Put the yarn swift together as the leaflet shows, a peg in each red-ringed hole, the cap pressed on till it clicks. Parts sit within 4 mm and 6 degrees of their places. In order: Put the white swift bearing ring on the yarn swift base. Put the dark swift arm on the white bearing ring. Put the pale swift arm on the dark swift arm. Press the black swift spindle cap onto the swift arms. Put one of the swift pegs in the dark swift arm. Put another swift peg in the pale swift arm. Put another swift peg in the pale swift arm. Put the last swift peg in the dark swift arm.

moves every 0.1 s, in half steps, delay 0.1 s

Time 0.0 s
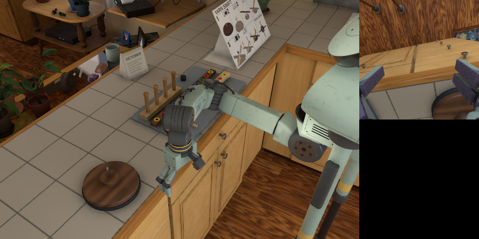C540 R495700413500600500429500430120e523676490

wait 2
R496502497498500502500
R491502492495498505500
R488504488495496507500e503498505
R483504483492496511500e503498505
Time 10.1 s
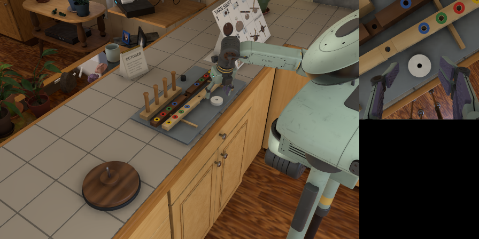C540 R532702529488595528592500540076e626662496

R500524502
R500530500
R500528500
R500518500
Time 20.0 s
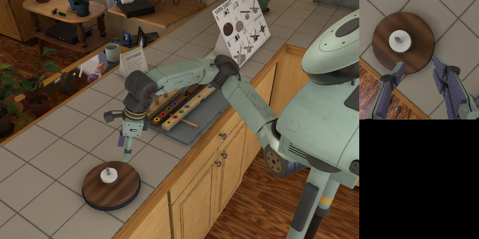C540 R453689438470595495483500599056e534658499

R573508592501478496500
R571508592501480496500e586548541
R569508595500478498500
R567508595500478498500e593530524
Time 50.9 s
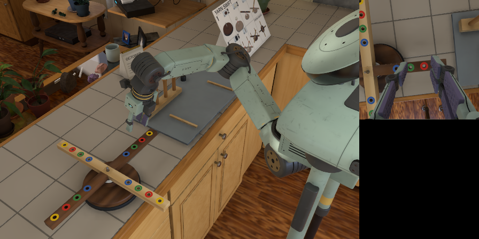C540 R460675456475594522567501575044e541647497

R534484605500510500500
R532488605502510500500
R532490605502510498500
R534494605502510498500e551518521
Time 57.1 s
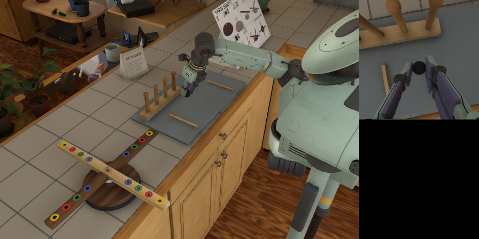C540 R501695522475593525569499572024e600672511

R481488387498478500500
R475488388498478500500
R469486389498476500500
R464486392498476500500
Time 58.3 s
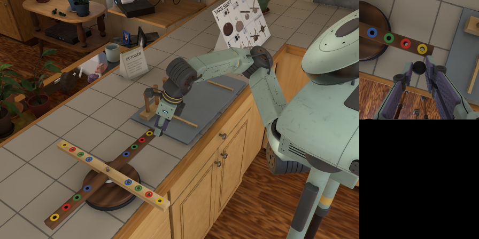C540 R475686457467594510528499596024e562656509

R423486418500480502500
R420488421500480502500
R416488422500480502500e407494453
R415488426500480502500e405510451
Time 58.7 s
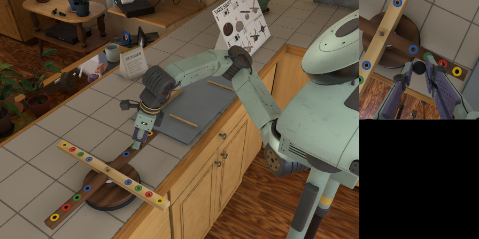C540 R459684439466594505514499599024e542651500

R415488430500480502500e412510448
R422492438500482502500
R439500453500488502500
R459510468500492502500
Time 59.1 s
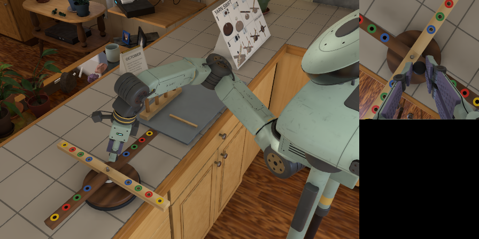C540 R442682425466594500500500600024e523651489

R476514486
R490512496500498502500
hold
hold
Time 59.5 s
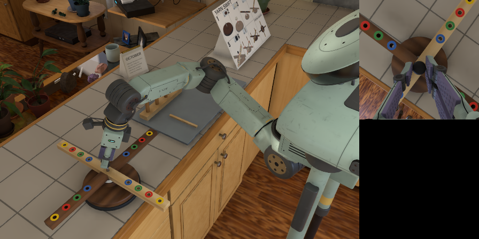C540 R438684422465594500498500600024e519652485

hold
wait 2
R502508500
R502514500
R502518500
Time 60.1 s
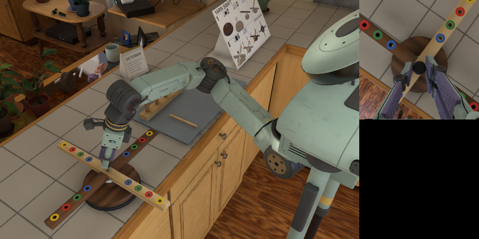C540 R438685422465594500498500600024e519653485

R500516500
R500512500
R500506500
hold
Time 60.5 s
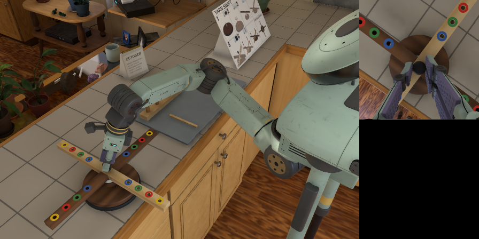C540 R438688422465594500498500600024e519654486

R500502500
hold
hold
R500506500
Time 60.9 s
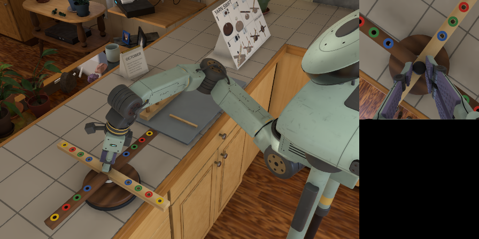C540 R438688422465594500498500600024e519654486

R500512500
R500516500
R500514500
R500514500
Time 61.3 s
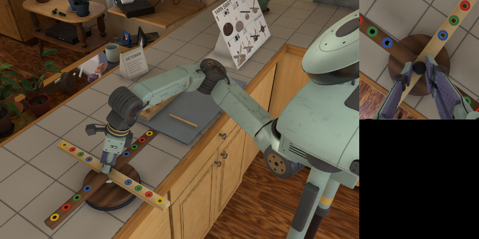C540 R438690422464593500498499600024e519655487

hold
R500508500
R500502500
R500498500
R500494498
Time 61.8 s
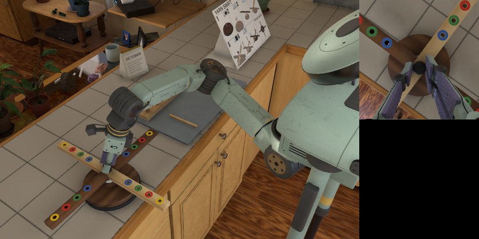C540 R438690422465594500498499600024e519655487

hold
hold
R502496500500500500515
R502500500
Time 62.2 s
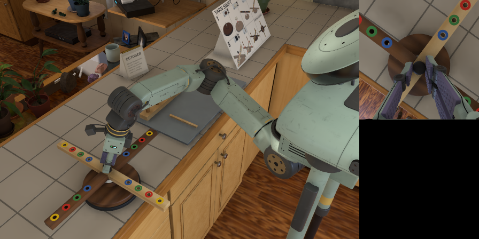C540 R438690422465594500498500600024e519655487

hold
hold
hold
hold
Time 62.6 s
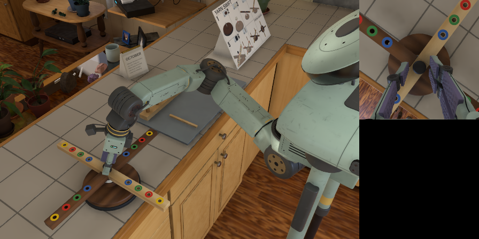C540 R438690422465594500498499600039e519655487

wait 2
R500486500
R500470500
R503458505
R505458515500504500500
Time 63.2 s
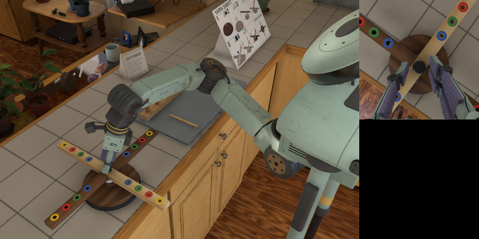C540 R438687422465594500498500600039e519653486

R514470535500508502500
R523490557500514500500
R533500581500518500500e549508543
R537502592500522500500e558512549
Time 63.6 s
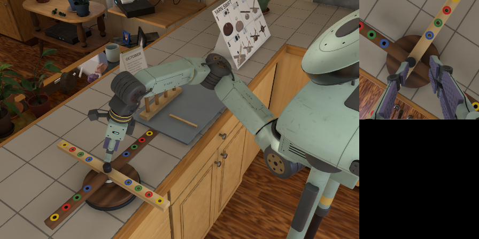C540 R442681431465594502505500600039e527651491

R540502598500524500500
R542500599500524500500
R541502601500524500500
R541502601500522500500
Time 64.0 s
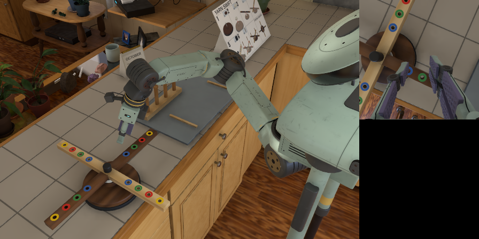C540 R450681449465593507520500598039e538653499

R541502601500522500500
R540502598500524500500
R540502596502524498500e559512522
R542500599502524498500
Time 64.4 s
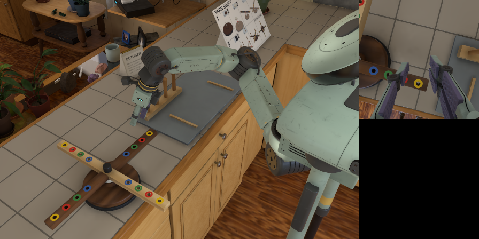C540 R458681470466593512536501593039e553655506

R541500601500524500500
R540500598500524500500
R535502587500520500500
R528504570502516500500
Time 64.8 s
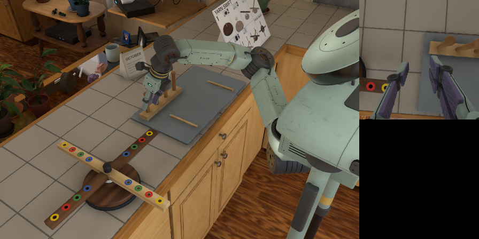C540 R467682492469593518552501586039e565657510

R512510549502510498500
R499516530502506498500
R493514515
R495510507500502500500
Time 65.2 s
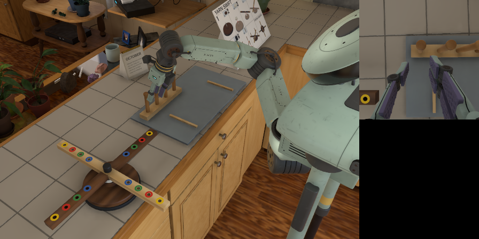C540 R470684503471593521559500581039e570659511

hold
hold
hold
R493506503
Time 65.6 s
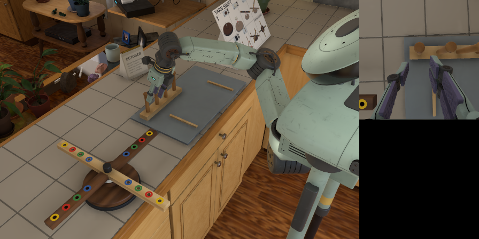C540 R470685504471593521559500581039e570659511

R486514510
R474532520
R467546527
R467554525
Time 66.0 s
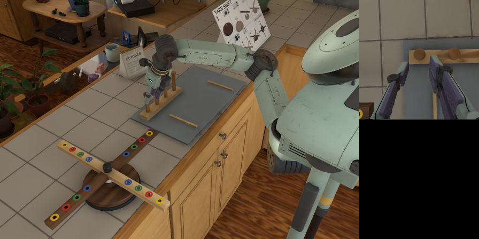C540 R466689507471593521559500580039e568661511

R472552521
R481542513
R491526507
R497514504
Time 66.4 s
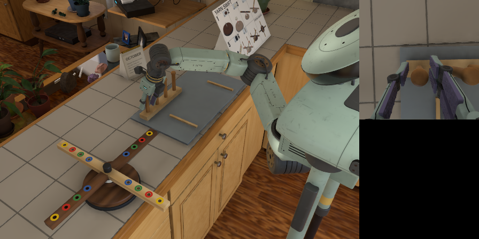C540 R461699510471593521559500581039e564666512

hold
hold
R500500500500500500461
hold
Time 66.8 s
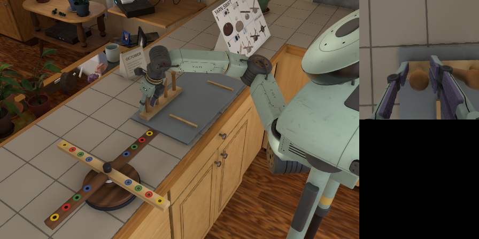C540 R460700511471593522559500581039e564667512

hold
hold
hold
hold
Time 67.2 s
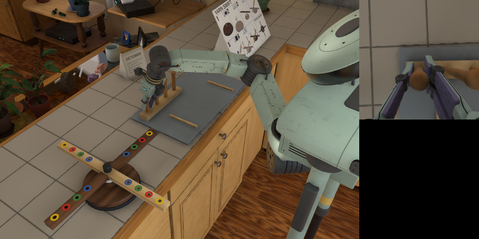C540 R460700511471593521559500581016e564667512

hold
hold
hold
hold
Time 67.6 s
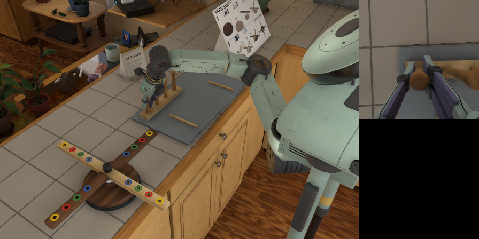C540 R460700511471593521559500581014e564667512

hold
hold
R500482500e496500499
R500466498
R499450496
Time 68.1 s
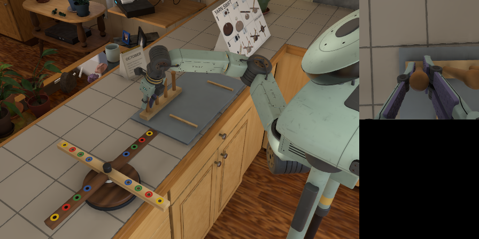C540 R460699511471593521559500581014e564667512

R495444491500498500500
R489448470500492500500
R481460444500488500500
R473464420500484500500
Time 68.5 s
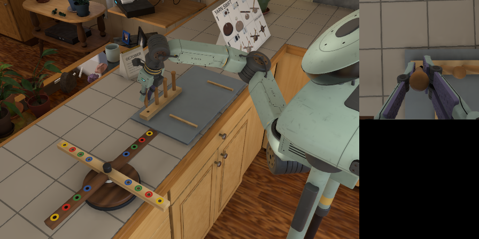C540 R459689508470593521557500582014e561662510

R469464407500482500500
R467464401500480500500
R465466396500480500500
R465470398500480500500
